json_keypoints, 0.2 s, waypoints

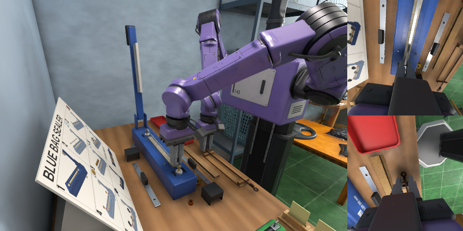R 343 -1 830, 0 0 -100, -100 0 0, 20. L 548 98 896, 0 -1 -100, -100 -1 0, 7. Base. Camera 788 493 1231, -46 -81 -37, -87 49 3
{"right": {"points": [343.3, -0.8, 950.2, 362.9, -0.6, 830.2, 323.1, -0.6, 830.3]}, "left": {"points": [547.6, 99.1, 1015.6, 534.3, 97.5, 895.6, 561.1, 97.7, 895.6]}, "base": [0.0, 0.0, 0.000]}

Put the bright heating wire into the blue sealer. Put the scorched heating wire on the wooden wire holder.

{"right": {"points": [343.4, -0.8, 950.2, 362.9, -0.6, 830.1, 323.2, -0.7, 830.2]}, "left": {"points": [547.2, 99.0, 1008.5, 537.3, 98.4, 888.5, 557.3, 98.5, 888.5]}}
